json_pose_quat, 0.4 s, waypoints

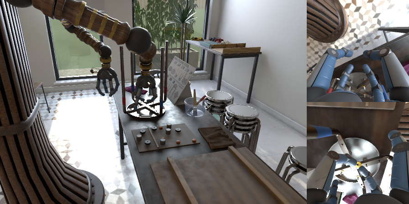R 609 98 101, -1 -1 -100, -73 69 0, 15, tips 0 -17 162, 121 0 174, 0 18 163, -121 0 174. L 392 294 109, 0 0 -100, -27 96 0, 52, tips 0 36 179, 36 0 179, 0 -35 179, -36 0 179. Base. Camera 301 -1199 685, 24 88 -40, 96 -26 1
{"right": {"position": [0.609, 0.098, 0.101], "rotation": [0.008, 0.395, -0.919, 0.002], "gripper": 0.015, "thumb": [0.000, -0.017, 0.162], "index": [0.121, 0.000, 0.174], "middle": [0.000, 0.018, 0.163], "ring": [-0.121, 0.000, 0.174]}, "left": {"position": [0.392, 0.294, 0.109], "rotation": [0.002, -0.136, 0.991, 0.000], "gripper": 0.052, "thumb": [0.000, 0.036, 0.179], "index": [0.036, 0.000, 0.179], "middle": [0.000, -0.035, 0.179], "ring": [-0.036, 0.000, 0.179]}, "base": [0.000, 0.000, 0.000]}

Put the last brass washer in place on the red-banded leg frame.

{"right": {"position": [0.574, 0.137, 0.088], "rotation": [0.001, 0.340, -0.940, 0.000], "gripper": 0.000, "thumb": [0.000, -0.015, 0.161], "index": [0.122, 0.000, 0.174], "middle": [0.000, 0.013, 0.160], "ring": [-0.120, 0.000, 0.174]}, "left": {"position": [0.391, 0.294, 0.109], "middle": [0.000, -0.036, 0.179], "ring": [-0.035, 0.000, 0.179]}}
